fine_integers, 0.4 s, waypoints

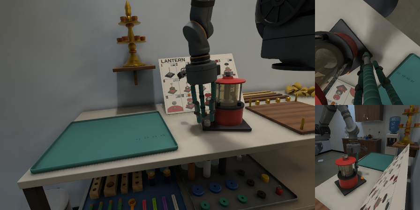R 425 -221 54, -6 -10 -99, -46 88 -6, 36. Base. Camera 254 328 286, 55 -78 -30, -83 -55 -7
42511,-22068,5360,7278,-29664,1273,3625,0,0,0

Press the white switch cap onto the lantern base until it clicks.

44251,-19406,13445,8239,-29762,769,6027,0,-2,-2
